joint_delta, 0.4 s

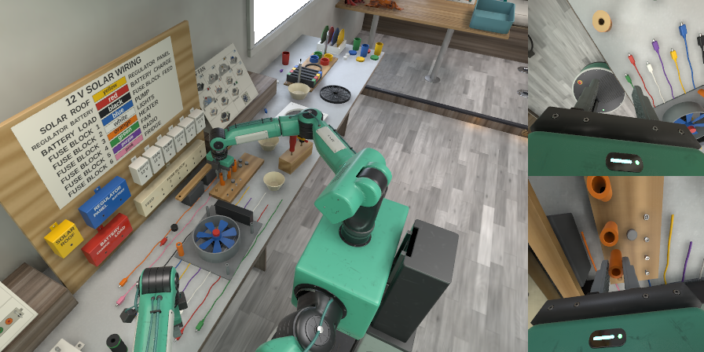R joints 91 44 -99 80 92 -81 125, 685 -313 67, 0 0 -100, -100 -1 0, 21. L joints 115 75 -101 131 103 -95 -74, 408 335 209, 0 1 -100, 76 -65 -1, 56. Torso joints 593. Base. Camera 14 584 1160, 33 -63 -70, -88 -47 1

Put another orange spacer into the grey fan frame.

R520504512505509472501490 B500500500
